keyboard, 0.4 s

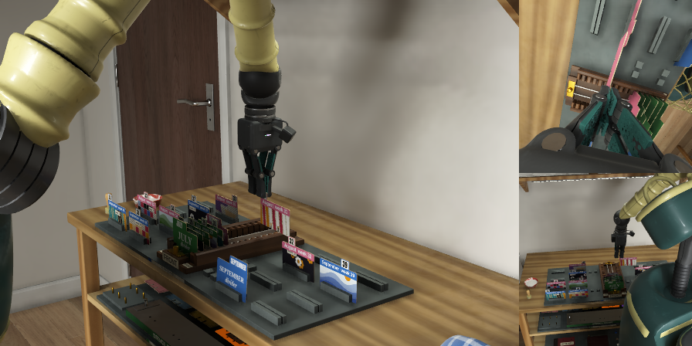R -7 387 1462, -2 100 4, -82 0 -57, 0. Camera 541, 0 24 97, 100 2 0

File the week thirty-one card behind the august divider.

> a83 f3 w32 i2 j1 x1
